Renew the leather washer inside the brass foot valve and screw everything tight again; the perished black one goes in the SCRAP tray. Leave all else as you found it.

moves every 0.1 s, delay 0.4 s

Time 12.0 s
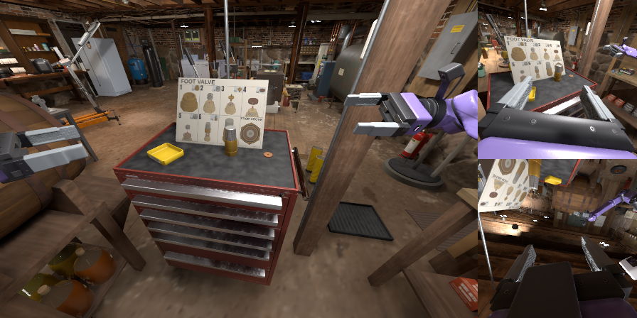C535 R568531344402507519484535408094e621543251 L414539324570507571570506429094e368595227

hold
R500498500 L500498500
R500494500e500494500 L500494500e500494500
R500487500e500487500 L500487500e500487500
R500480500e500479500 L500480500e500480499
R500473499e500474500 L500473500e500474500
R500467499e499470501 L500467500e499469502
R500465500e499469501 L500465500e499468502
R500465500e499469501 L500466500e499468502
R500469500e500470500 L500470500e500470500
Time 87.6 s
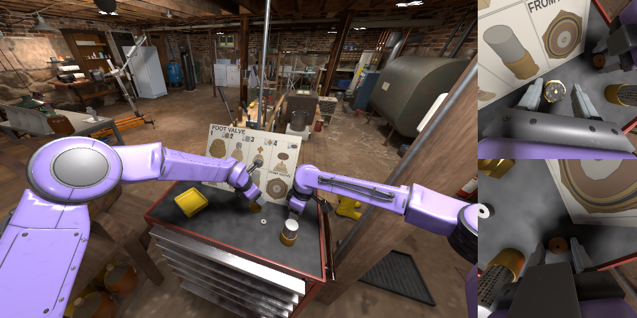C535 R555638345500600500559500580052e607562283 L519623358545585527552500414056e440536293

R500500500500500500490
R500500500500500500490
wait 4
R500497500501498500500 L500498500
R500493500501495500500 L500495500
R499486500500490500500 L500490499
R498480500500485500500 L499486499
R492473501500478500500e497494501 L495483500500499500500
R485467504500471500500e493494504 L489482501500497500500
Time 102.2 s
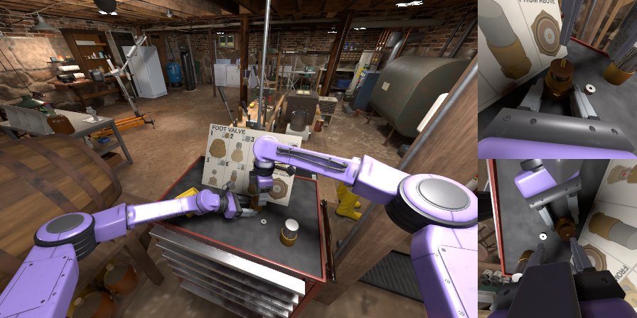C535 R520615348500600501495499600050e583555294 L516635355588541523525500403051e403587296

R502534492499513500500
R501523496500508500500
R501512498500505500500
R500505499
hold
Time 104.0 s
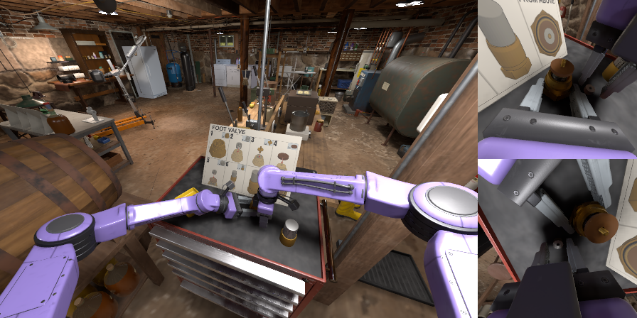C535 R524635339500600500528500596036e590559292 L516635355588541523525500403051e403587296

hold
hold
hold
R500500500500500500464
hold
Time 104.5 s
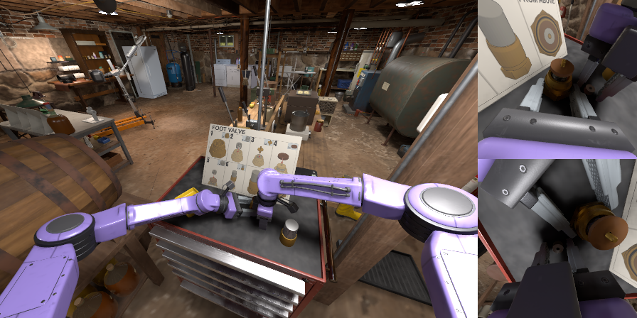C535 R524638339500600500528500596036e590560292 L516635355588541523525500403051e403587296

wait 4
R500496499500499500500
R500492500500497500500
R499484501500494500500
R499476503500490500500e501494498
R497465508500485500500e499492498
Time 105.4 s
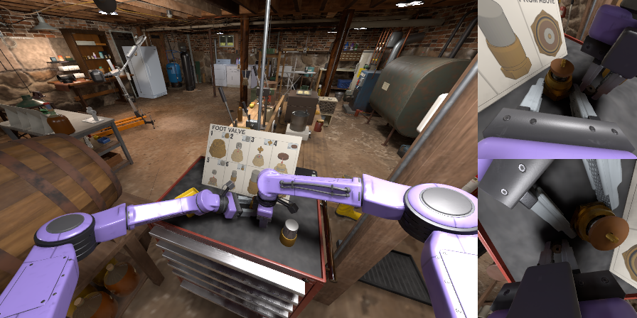C535 R524638339500600500528500596019e590560292 L516635355588541523525500403051e403587296

R496458513500481500500e494492500
R492456523500476500500e485493504
R489460530500474500500e478498508
R487470535500474500500
R488481535500477500500
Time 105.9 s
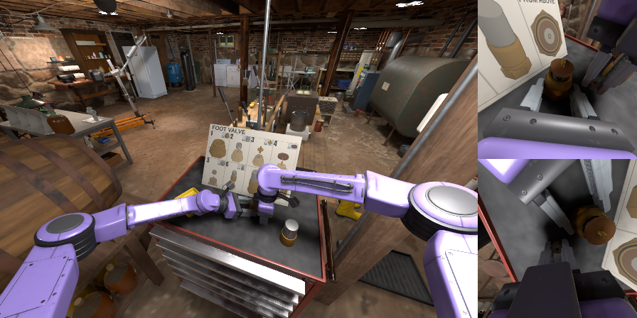C535 R523630340500600500516500599019e590557292 L516635355588541523525500403051e403587296

R490493529501483500500
R493500521501488500500
R496504512
R498504506
hold
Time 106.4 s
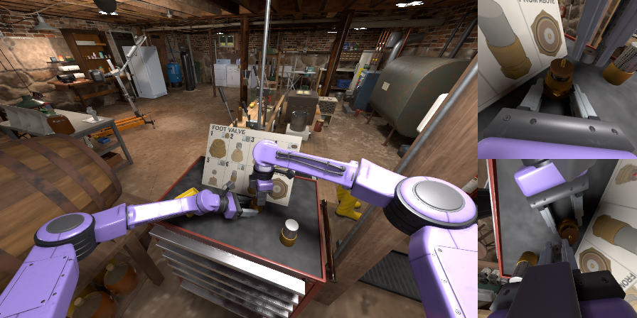C535 R519617352500600499484501599019e580558295 L516635355588541523525500403051e403587296

R500501501
hold
hold
hold
R500501500
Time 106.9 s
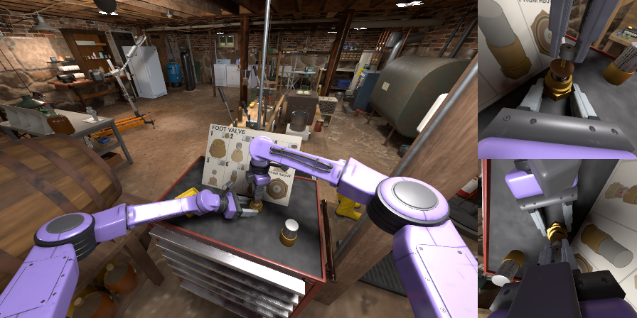C535 R517618356500600500476500597019e577559297 L516635355588541523525500403051e403587296

R500502500
R501503500
R501504500
R501504500
R500504500
R500504500
hold
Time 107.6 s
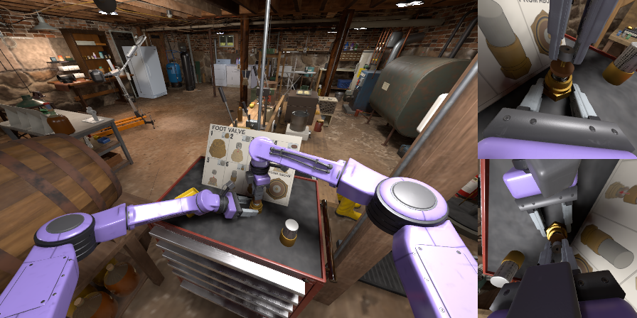C535 R518619356500600500476500597019e577560297 L516635355588541523525500403051e403587296

hold
hold
hold
R500502500
R500503500
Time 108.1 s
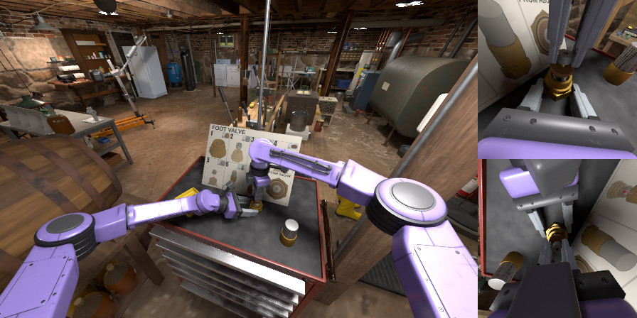C535 R518621356500600500476500597019e577560297 L516635355588541523525500403051e403587296

R500504500
R500504500
R500503499
hold
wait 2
R500500500500522500500e498497500
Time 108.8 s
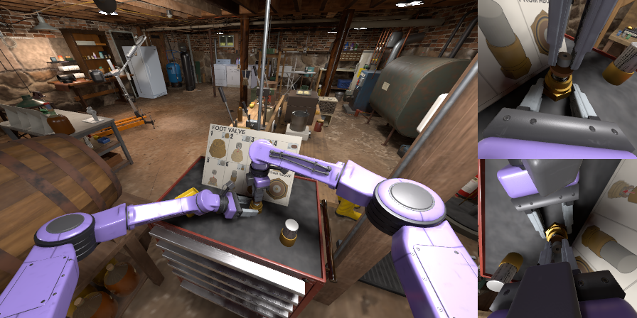C535 R518622356500600500476500597019e577561297 L516635355588541523525500403051e403587296

R501501500500545500500
R501501500500565500500
R501501499500573500500e494481496
R501501499500575500500
R501501499500575500500e492482496
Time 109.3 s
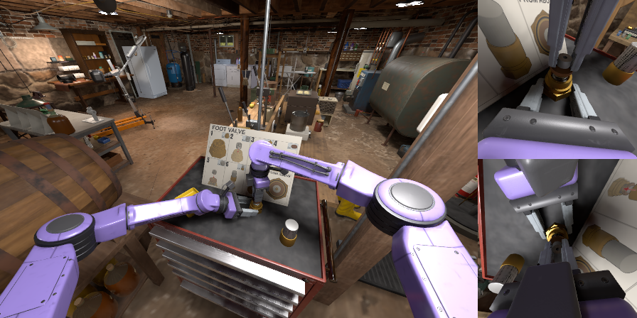C535 R518622356500600500492500600019e577560297 L516635356588541523525500403051e403587296

R501501499500576500500
R501501499500576500500e489482495
R501501498500576500500
R500501498500576500500
R500501498500576500500e485481494
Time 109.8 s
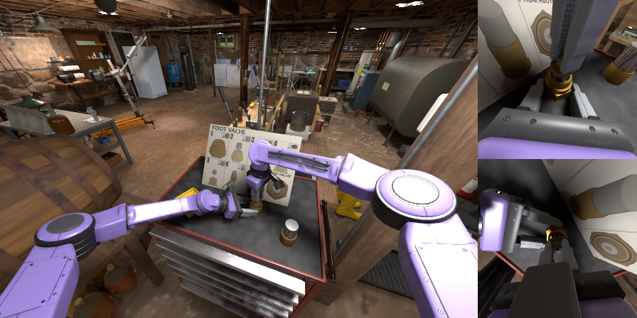C535 R518622356500600501579500561019e574552295 L516635355588541522524500403051e403587296

R500501498499576500500
R500501499499575500500 L500500501
R499501499499575500500e480484492
R499501499500575500500 L500500501500500500500
R499501499500572500500e481487492
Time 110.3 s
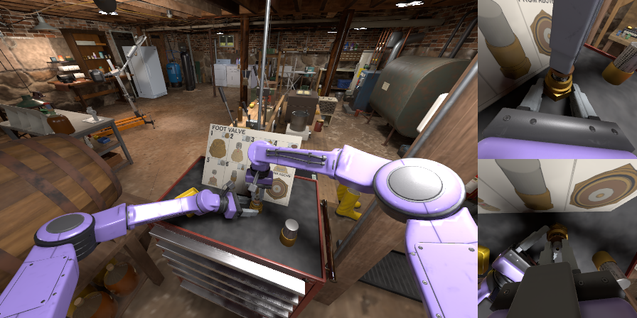C535 R518622356500600501593500464019e569545292 L516635355588541522524500403051e403587296

R499500499500553500500
R499500499500531500500
hold
hold
hold
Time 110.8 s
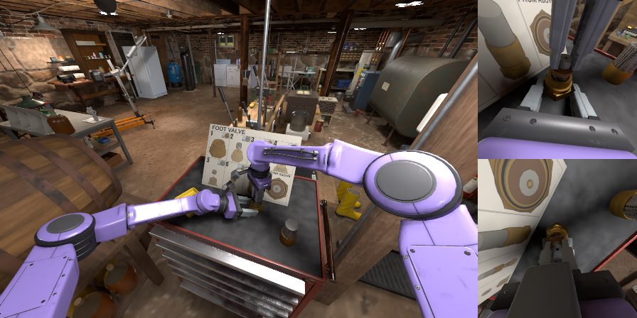C535 R518622356500600501530501405019e562539290 L516635355589541522524500403051e403587296

R499500499499500500500
hold
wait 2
R499501499500499500515
hold
R500500500
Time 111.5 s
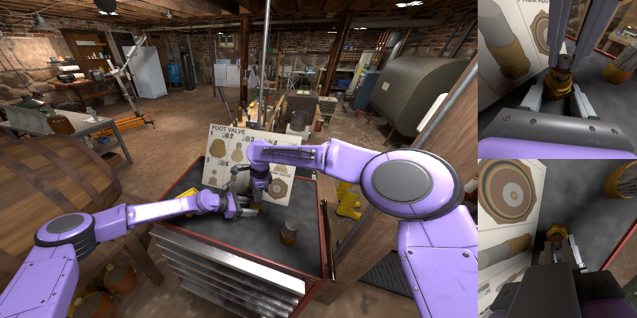C535 R518622356500600501511501401019e560538289 L516635355589541522524500403051e403587296

hold
R500499500499488500500
R500500501499466500500
R500500501499445500500e517512507
R501500501500431500500
R501499501500426500500
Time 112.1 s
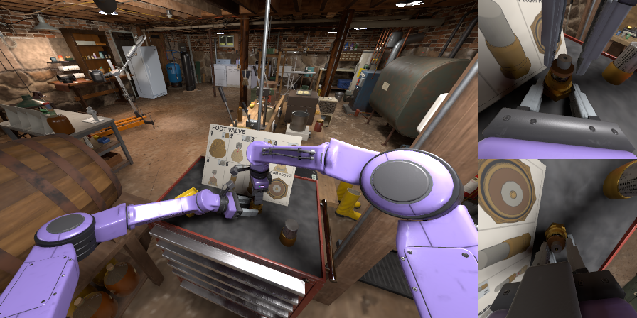C535 R518622355500600501512501401034e560538289 L516635355589541522524500403051e403587296

R501499500500424500500e520518508
R500499500500424500500
R500500500500424500500
R500500500500424500500e516520507
R500500500500424500500
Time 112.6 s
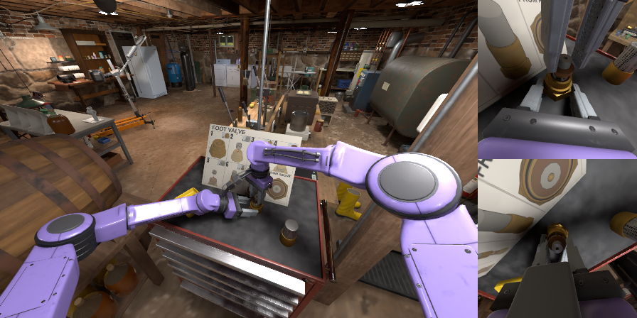C535 R518622355500600500570500429034e565542291 L516635355589541522524500403051e403587296

R500500500500424500500e513521507
R500500501500424500500
R501500501500424499500e510522506
R500500500500423499500
R500500500500423500500
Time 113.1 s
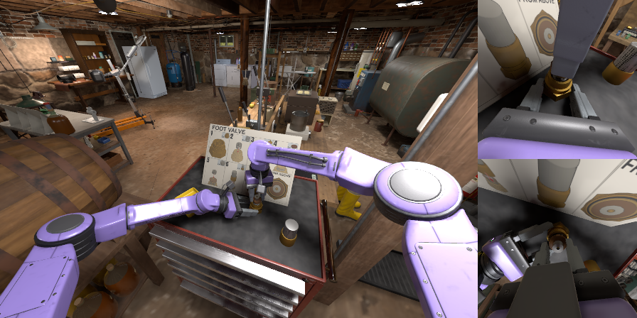C535 R518622355500600500597500523034e572549294 L516635355589541522524500403051e403587296

R500500500500424500500e507520504
R500500500500424500500
R500500500500424500500e505522504
R500500500500424500500
R500500500500424500500e504522503
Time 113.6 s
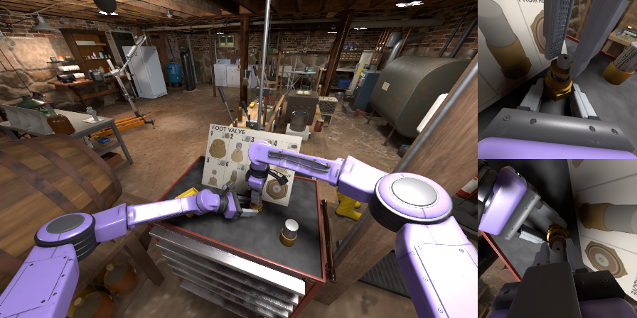C535 R518622356500600500530500595034e576557296 L516635355589541522524500403051e403587296

R500500500500424500500
R500500500500423500500e504522501
R500500500500423500500
R500500500500423500500e500521502
R500500500501424500500
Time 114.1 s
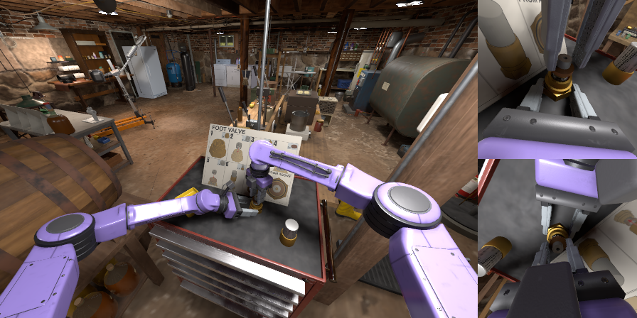C535 R518622356500600500434500575034e578565297 L516635355588541522524500403051e403587296

R500501500501424500500e500521501 Le500501500
R501501500501424500500
R501501500500424500500e497521501
R500500500500436500465
R500500500500458500500
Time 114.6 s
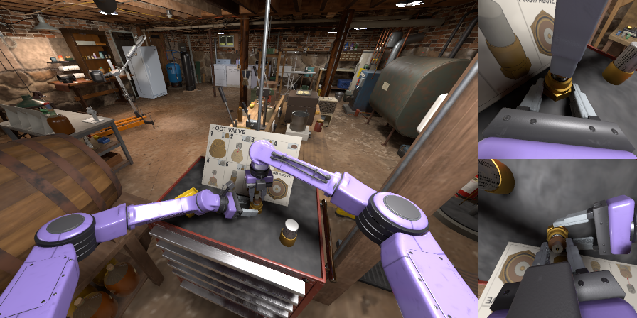C535 R518622356500600500404500472034e579574298 L516635355589541522524500403051e403587296

hold
hold
R500500499500510500500
R500500499500533500500e501492501
R500500499500555500500
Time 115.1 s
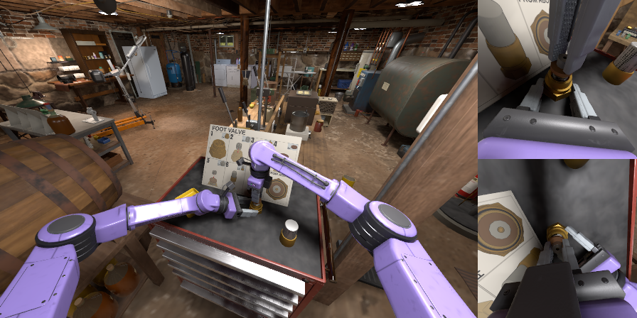C535 R518622356500600500455500411020e578580298 L516636355588541522524500403051e403588296

R500501499499569500500e501484500
R500501500499575500500
R500501500500576500500e499483500
R500501499500577500500
R500501499500576500500
